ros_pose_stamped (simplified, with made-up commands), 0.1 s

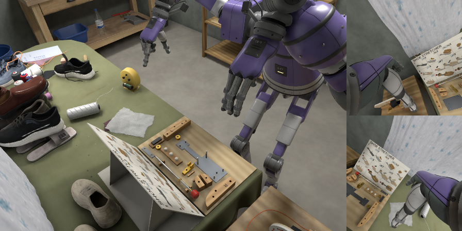R 454 -317 1113, 0 5 -100, 100 -4 0, 72, tips 15 -12 123, 15 106 124, 6 44 75, -10 40 66. L 567 99 1207, 0 0 -100, -100 0 0, 96, tips 15 12 123, 21 -106 124, 4 -106 125, -13 -107 122. Base. Camera 1008 325 1595, -50 -53 -68, -67 74 -8
right_pose: {position: {x: 0.4540, y: -0.3172, z: 1.1131}, orientation: {x: -0.721, y: -0.693, z: -0.017, w: 0.018}}
right_gripper: {position: 0.0721}
right_thumb: {thumb_x: 0.0151, thumb_y: -0.0123, thumb_z: 0.1230}
right_index: {index_x: 0.0155, index_y: 0.1055, index_z: 0.1238}
right_middle: {middle_x: 0.0064, middle_y: 0.0440, middle_z: 0.0746}
right_ring: {ring_x: -0.0100, ring_y: 0.0404, ring_z: 0.0663}
left_pose: {position: {x: 0.5674, y: 0.0988, z: 1.2068}, orientation: {x: 0.708, y: -0.707, z: -0.001, w: 0.000}}
left_gripper: {position: 0.0960}
left_thumb: {thumb_x: 0.0151, thumb_y: 0.0120, thumb_z: 0.1231}
left_index: {index_x: 0.0211, index_y: -0.1057, index_z: 0.1242}
left_middle: {middle_x: 0.0040, middle_y: -0.1062, middle_z: 0.1253}
left_ring: {ring_x: -0.0125, ring_y: -0.1069, ring_z: 0.1215}
base: {forward: 0.0000, left: 0.0000, turn_left: 0.000}

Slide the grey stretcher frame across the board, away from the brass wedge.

right_pose: {position: {x: 0.4588, y: -0.3354, z: 1.0878}, orientation: {x: -0.735, y: -0.675, z: -0.037, w: 0.041}}
right_gripper: {position: 0.0720}
right_thumb: {thumb_x: 0.0149, thumb_y: -0.0120, thumb_z: 0.1231}
right_index: {index_x: 0.0154, index_y: 0.1056, index_z: 0.1240}
right_middle: {middle_x: 0.0064, middle_y: 0.0440, middle_z: 0.0744}
right_ring: {ring_x: -0.0099, ring_y: 0.0400, ring_z: 0.0672}
left_pose: {position: {x: 0.5675, y: 0.0988, z: 1.2067}, orientation: {x: 0.708, y: -0.707, z: -0.001, w: 0.000}}
